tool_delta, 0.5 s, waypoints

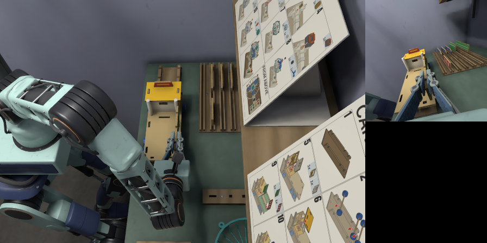R -86 924 584, 3 30 95, 100 0 -3, 5. Base. Camera 1024, -6 82 57, 100 7 0

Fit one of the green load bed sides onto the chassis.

R499500504500499500495 B500500500
